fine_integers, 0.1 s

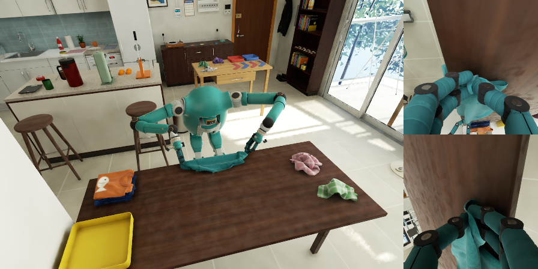R 506 -270 29, 71 13 -69, -70 0 -72, 0, tips 0 -7 147, 12 4 148, -12 5 148. L 505 184 33, 11 -57 -81, 99 0 14, 0, tips 0 7 146, 12 -5 146, -12 -3 148. Base. Camera 1520 -314 959, -80 14 -58, 21 98 -5
50592,-27013,2943,-17549,16687,-6098,0,0,-654,14694,1152,416,14815,-1151,477,14799,50536,18368,3338,18670,17815,-4506,0,0,685,14602,1152,-510,14644,-1151,-348,14771,0,0,0

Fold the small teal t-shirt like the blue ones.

50566,-27034,2941,-17550,16688,-6096,0,0,861,13965,1151,-852,14276,-1151,-727,14241,50523,18409,3349,18668,17827,-4496,0,0,-528,13962,1151,372,14237,-1151,849,14201,-10,0,0
